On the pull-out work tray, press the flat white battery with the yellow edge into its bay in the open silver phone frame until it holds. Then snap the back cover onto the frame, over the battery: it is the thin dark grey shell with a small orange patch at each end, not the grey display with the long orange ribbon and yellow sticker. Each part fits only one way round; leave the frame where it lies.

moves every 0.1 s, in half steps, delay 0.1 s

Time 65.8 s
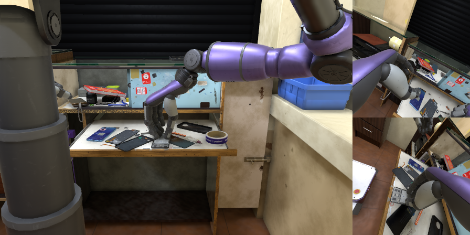C518 R486597504503600500406503535016t526562718i537604720m507602719r478603713l452607691e606509415 L388550497564551557564505424085t526474718i537362719m507362719r478361713l452357691e349539307

hold
R500488498500500500500t500498500i499502500m500502500r500502500l500502500
R494470499500502500500t500488500i499511500m500510500r500510500l500510500
R484460499500506500500t500481500i500518500m500518500r500513499l501513500
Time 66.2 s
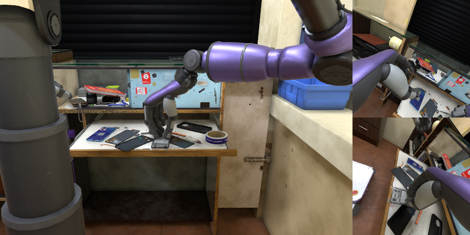C518 R486596504503600500407502538016t526561718i537604720m507603719r478604713l452607691e606509414 L388550497564551557564505424085t526474718i537362719m507362719r478361713l452357691e349539307

R473460494500510500500t500478500i500521500m500522500r500522500l501516500
R464468494500512500500m500516500r500516500l500516500
R461476495500512502500r500511500l499512500
R457484495500512502500
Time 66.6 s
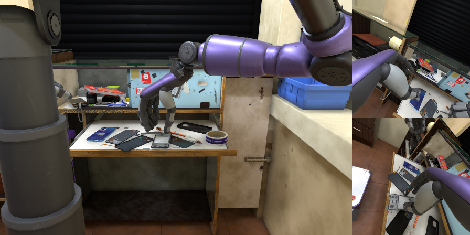C518 R479587503502600500411502546063t526537718i537627720m507627719r478627713l453628692e603511415 L388550497564551557564505424085t526474718i537362719m507362719r478361713l452357691e349539307

R452490494500514500500r500501500
R450498494500514502500
R452506494502514502500
R458516493502514502500
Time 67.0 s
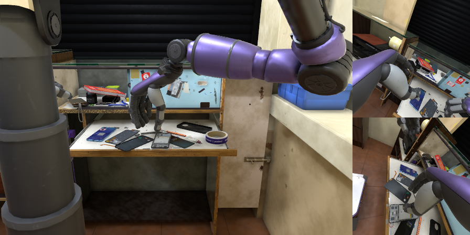C518 R470586503501600499416501554066t526536718i537628720m507628719r478629713l452632692e597517416 L388550497564551557564505424085t526474718i537362719m507362719r478361713l452357691e349539307

R460524493502512502500
R473528494502508502500
R485526494
R493518497
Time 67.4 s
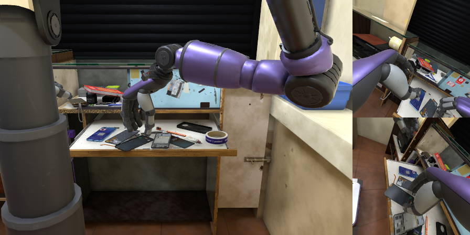C518 R462592502500600500422500563066t526536718i537628720m507628719r478629713l452632692e589525413 L388550497564551557564505424085t526474718i537362719m507362719r478361713l452357691e349539307

R497512496500500500500
R499506496
hold
hold
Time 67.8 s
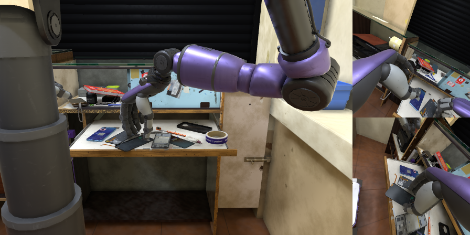C518 R461594502500600500422500563066t526536718i537628720m507628719r478629713l452632692e588525413 L388550497564551557564505424085t526474718i537362719m507362719r478361713l452357691e349539307

hold
R500504498
R499508496502500500500
R499508496
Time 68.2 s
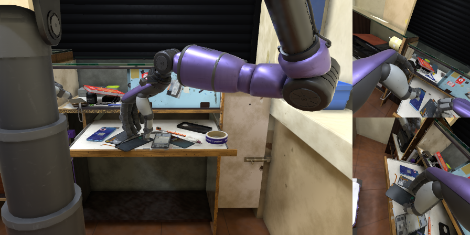C518 R461594502500600500422500563066t526536718i537628720m507628719r478629713l452632692e588525413 L388550497564551557564505424085t526474718i537362719m507362719r478361713l452357691e349539307

R499506496
R500506498
R500508498
R500506498500500502500
